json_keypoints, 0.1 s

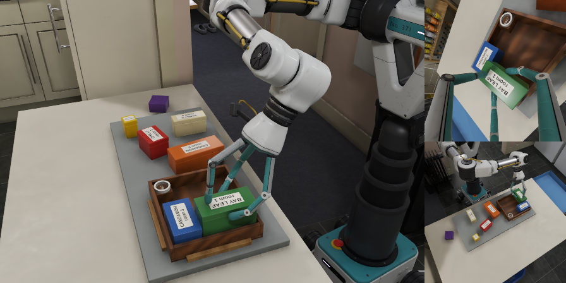R 627 60 108, 52 -9 -85, -84 15 -53, 55, tips 0 -28 198, 34 15 199, -33 15 199. Base. Camera 920 570 645, -40 -73 -55, -88 48 -1
{"arm": {"points": [564.3, 71.0, 209.6, 657.9, 54.5, 127.4, 595.6, 65.9, 88.0], "thumb": [0.0, -28.2, 197.9], "index": [33.6, 15.4, 198.8], "middle": [-32.6, 14.9, 199.1]}, "base": [0.0, 0.0, 0.000]}

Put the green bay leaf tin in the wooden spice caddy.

{"arm": {"points": [563.8, 72.6, 193.5, 651.3, 57.2, 107.5, 601.4, 66.3, 75.9], "thumb": [0.0, -28.0, 197.7], "index": [22.4, 12.5, 197.0], "middle": [-21.4, 12.2, 197.2]}, "base": [0.1, 0.1, 0.000]}
